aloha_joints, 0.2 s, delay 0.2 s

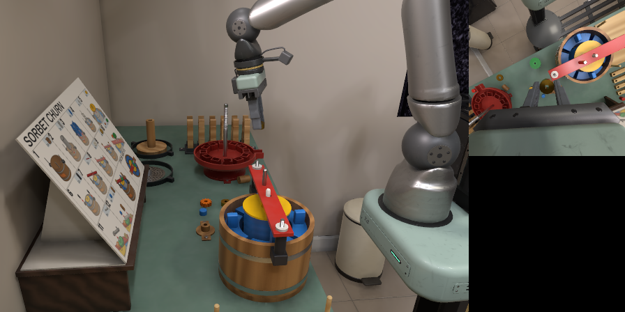R joints 13 10 -11 109 2 73 -2, 400 -148 315, -19 8 -98, 37 93 0, 29. Torso joints 534. Base. Camera 596 734 632, -14 -90 -41, -99 14 3
[0.226, 0.170, -0.185, 1.903, 0.030, 1.279, -0.042, 0.27, 0.534, 0.000, 0.000, 0.000]

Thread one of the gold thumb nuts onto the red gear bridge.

[0.202, 0.116, -0.123, 1.869, -0.080, 1.349, -0.425, 0.00, 0.534, 0.000, 0.000, 0.000]
